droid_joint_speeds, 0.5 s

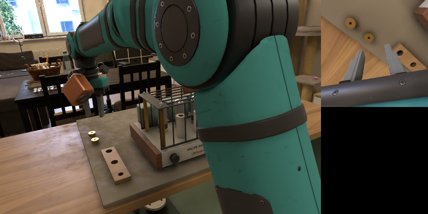R joints 14 17 82 0 81 -136, 806 -183 127, 0 0 -100, -84 -54 0, 39. Camera 146 177 399, 65 -67 -35, -73 -68 -6

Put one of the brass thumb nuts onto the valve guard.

[-0.01, 0.03, 0.08, -0.01, -0.11, -0.27, 0.65]
